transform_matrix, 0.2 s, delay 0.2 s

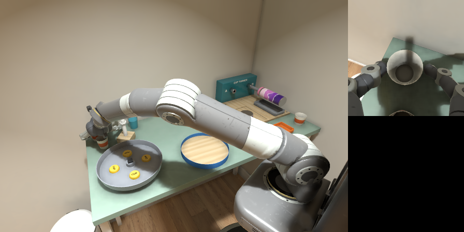R 879 280 40, 71 -2 -71, -4 -100 0, 63, tips 0 -44 176, 30 125 157, 0 42 178, -30 125 157. Base. Camera 3 535 614, 63 -58 -52, -70 -71 -5
matrix: 0.705 -0.037 0.708 0.879 -0.028 -0.999 -0.024 0.280 0.709 -0.003 -0.706 0.040; gripper: 0.063; thumb: 0.000 -0.044 0.176; index: 0.030 0.125 0.157; middle: 0.000 0.042 0.178; ring: -0.030 0.125 0.157
base: 0.000 0.000 0.000

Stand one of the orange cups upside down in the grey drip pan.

matrix: 0.706 -0.037 0.708 0.879 -0.029 -0.999 -0.024 0.280 0.708 -0.003 -0.706 0.041; gripper: 0.039; thumb: 0.000 -0.032 0.176; middle: 0.000 0.029 0.178
